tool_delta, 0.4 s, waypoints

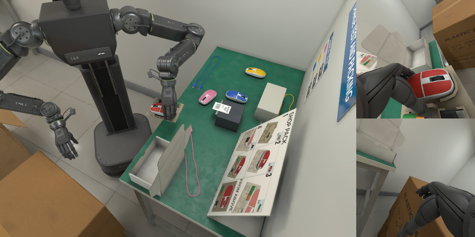R -473 864 518, 32 92 -21, 32 -32 -89, 81, tips 13 -10 103, 18 89 104, 3 90 105, -11 90 102, -24 88 86. L -58 740 643, 0 100 8, -2 -8 100, 81, tips 13 8 104, 17 -86 105, 3 -88 105, -11 -87 102, -23 -81 89. Base. Camera 1676, -1 78 62, 100 1 0

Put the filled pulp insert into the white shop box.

R500500500500500500500t500500500i500500500m500500500r500500500 L511454476500501476487t499474503i499511502m501511501r501506501l500500500 B500500500
